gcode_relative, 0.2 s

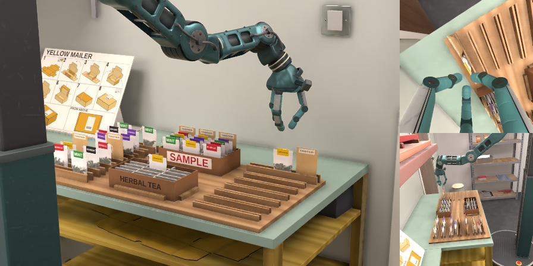R 663 0 161, 0 -1 -100, -76 64 0, 20, tips 0 -18 152, 16 9 152, -16 9 152. Base. Camera -599 -1185 614, 61 75 -27, 77 -64 -1

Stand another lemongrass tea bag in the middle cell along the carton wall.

G91 G1 X0.7 Y-0.2 Z-16.3 A0.0 B0.0 C0.0 S20.5
